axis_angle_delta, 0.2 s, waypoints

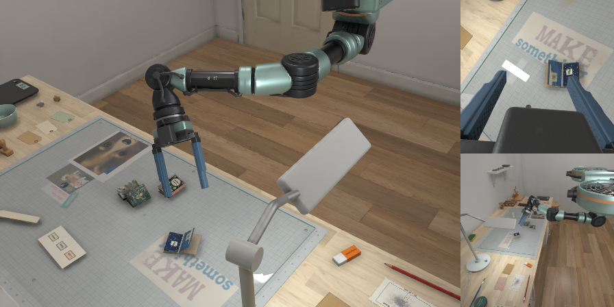R 645 -69 139, 38 55 -74, 49 -80 -34, 80. Camera 1108 514 786, -57 -55 -61, -65 76 -7

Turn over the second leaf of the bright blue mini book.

done
